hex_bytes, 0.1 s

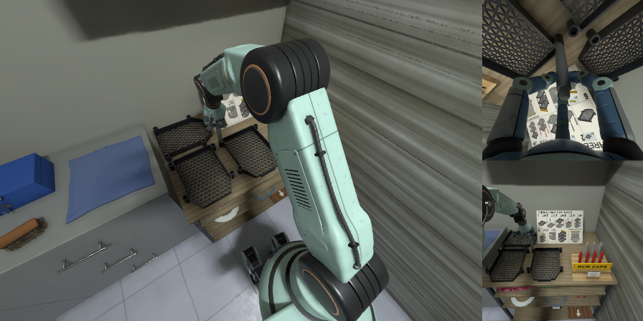R -110 524 577, -2 96 29, -77 -21 61, 18, tips 0 -17 147, 16 9 147, -14 8 146. Base. Camera 691, 0 82 57, 100 0 0

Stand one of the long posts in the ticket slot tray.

80A7F982B800800800FA2800800800800800800800800800800800800
